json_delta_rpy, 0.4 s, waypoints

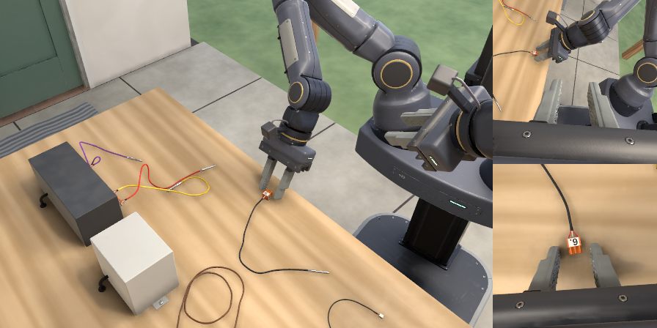R 446 -269 18, 47 -3 -88, -7 -100 0, 34. L 463 -25 329, -32 -74 -60, -92 9 38, 30. Camera 1014 139 767, -55 -46 -69, -64 77 0

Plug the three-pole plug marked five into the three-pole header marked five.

{"right": {"position": {"x": -1.4, "y": 0.2, "z": 2.5}, "rotation": {"roll": 0.0, "pitch": -0.1, "yaw": 0.0}}, "left": {"position": {"x": 0.0, "y": -0.1, "z": 0.0}, "rotation": {"roll": 0.0, "pitch": -0.1, "yaw": 0.0}}}
